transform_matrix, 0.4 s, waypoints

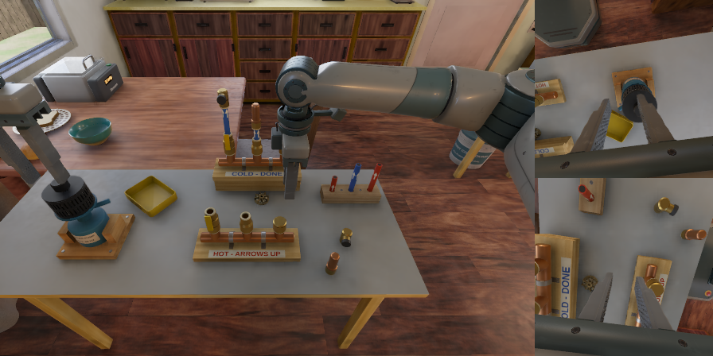R 585 -52 138, 0 1 -100, -100 0 0, 38. L 497 410 258, 0 0 -100, 0 100 0, 45. Base. Head 0 43. Camera 138 2 588, 73 0 -69, 0 -100 0
right matrix: 0.002 -1.000 -0.003 0.585 -1.000 -0.002 0.006 -0.052 -0.006 0.003 -1.000 0.138; gripper: 0.038
left matrix: -1.000 0.001 -0.001 0.497 0.001 1.000 -0.003 0.410 0.001 -0.003 -1.000 0.258; gripper: 0.045
base: 0.000 0.000 0.000
head: -0.002 0.751

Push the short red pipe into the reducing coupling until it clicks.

right matrix: 0.002 -1.000 0.000 0.677 -1.000 -0.002 0.003 -0.190 -0.003 0.000 -1.000 0.098
